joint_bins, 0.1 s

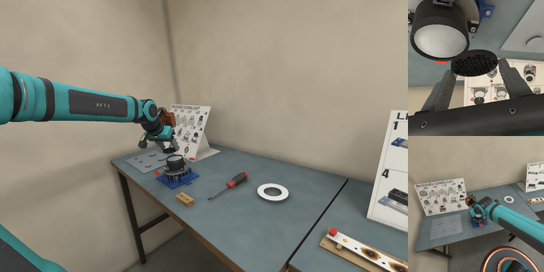R joints -35 -21 126 -1 41 2, 473 284 131, 47 32 -82, -55 83 0, 64. Camera 175 -485 399, 51 81 -28, 83 -55 -11

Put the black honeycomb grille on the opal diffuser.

131 127 130 130 127 124 144
